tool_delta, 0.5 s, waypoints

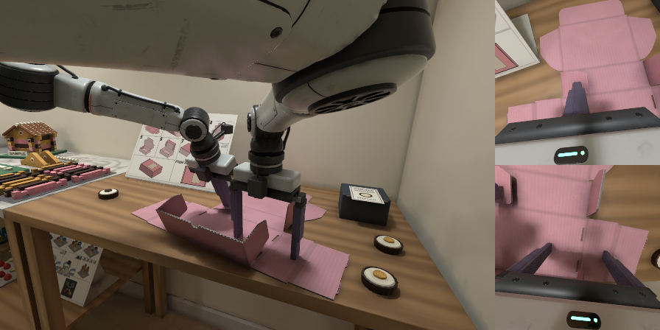R 49 285 471, 5 100 8, 85 0 -53, 128. L -48 270 648, 26 87 42, 85 0 -52, 0. Base. Camera 301, 1 24 97, 100 -4 0

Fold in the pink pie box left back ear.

R498500517500500500501 L525467463500490500501 B500500500
